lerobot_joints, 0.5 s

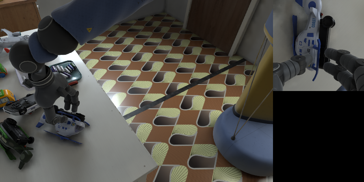R joints -58 133 -29 50 -5 68 -51, 624 -1047 847, -16 4 -99, -98 11 17, 21, tips 0 -23 177, 15 21 178, -15 21 178. Torso joints 562. Camera 981 -728 1378, -69 -14 -71, -22 98 2
{"j1.pos": -58.1, "j2.pos": 132.9, "j3.pos": -29.2, "j4.pos": 50.1, "j5.pos": -5.0, "j6.pos": 67.9, "j7.pos": -51.4, "grip.pos": 14, "thumb_x.pos": 0.0, "thumb_y.pos": -22.6, "thumb_z.pos": 176.8, "index_x.pos": 15.2, "index_y.pos": 21.3, "index_z.pos": 178.2, "middle_x.pos": -15.2, "middle_y.pos": 20.8, "middle_z.pos": 178.0, "t1.pos": 562.0}

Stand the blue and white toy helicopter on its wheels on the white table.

{"j1.pos": -58.5, "j2.pos": 132.7, "j3.pos": -28.9, "j4.pos": 49.9, "j5.pos": -4.9, "j6.pos": 67.8, "j7.pos": -51.4, "grip.pos": 5, "thumb_x.pos": 0.0, "thumb_y.pos": -13.6, "thumb_z.pos": 176.9, "index_x.pos": 15.2, "index_y.pos": 13.8, "index_z.pos": 178.2, "middle_x.pos": -15.2, "middle_y.pos": 13.7, "middle_z.pos": 178.1, "t1.pos": 562.0}
